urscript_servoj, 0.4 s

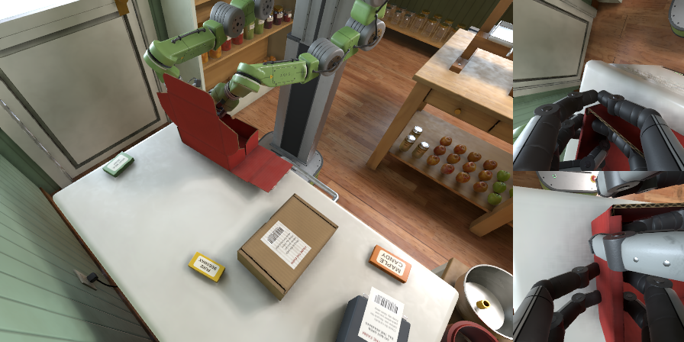R joints 0 7 68 20 63 -124 -41, 558 -113 920, -7 34 -94, 6 94 33, 2, tips 18 -4 142, 18 15 144, -18 16 143, -18 -3 140. L joints -19 -17 79 40 68 -103 -26, 484 -98 956, 4 -63 -78, -18 76 -63, 0, tips 18 5 146, 18 -8 146, -18 -24 152, -18 0 141. Torso joints 749. Base. Camera 1011 468 1623, -49 -32 -81, -61 79 5
servoj([-0.0006, 0.1236, 1.1912, 0.3538, 1.1013, -2.1607, -0.7185]) # right
rq_move(251) # right
set_thumb([0.018, -0.004, 0.142]) # right
set_index([0.018, 0.015, 0.144]) # right
set_middle([-0.018, 0.016, 0.143]) # right
set_ring([-0.018, -0.003, 0.140]) # right
servoj([-0.3330, -0.3039, 1.3717, 0.6991, 1.1849, -1.7922, -0.4502]) # left
rq_move(255) # left
set_thumb([0.018, 0.005, 0.146]) # left
set_index([0.018, -0.008, 0.146]) # left
set_middle([-0.018, -0.024, 0.152]) # left
set_ring([-0.018, 0.000, 0.141]) # left
set_torso([0.749])
set_base([0.000, 0.000, 0.0000])

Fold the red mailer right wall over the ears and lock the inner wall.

servoj([-0.0422, 0.1520, 1.1339, 0.3413, 1.0139, -2.1447, -0.6947]) # right
rq_move(255) # right
set_thumb([0.018, 0.019, 0.126]) # right
set_index([0.018, -0.024, 0.117]) # right
set_middle([-0.018, -0.023, 0.119]) # right
set_ring([-0.018, 0.030, 0.116]) # right
servoj([-0.3245, -0.2849, 1.3367, 0.6750, 1.1770, -1.7842, -0.4622]) # left
set_thumb([0.018, 0.002, 0.144]) # left
set_index([0.018, -0.005, 0.144]) # left
set_middle([-0.018, 0.001, 0.144]) # left
set_ring([-0.018, 0.003, 0.144]) # left
set_torso([0.747])
set_base([0.000, 0.000, -0.0003])
